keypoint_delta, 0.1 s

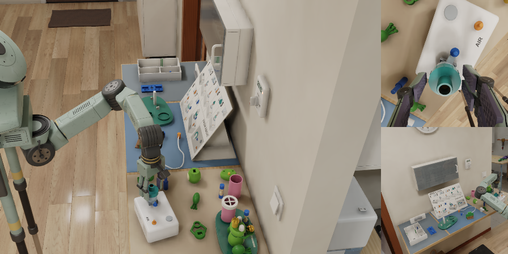R -94 1202 1166, 0 100 1, -72 1 -70, 57. Base. Camera 1333, 2 62 79, 100 -4 0

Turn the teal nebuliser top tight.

R500500501468501518532499478 B500500500
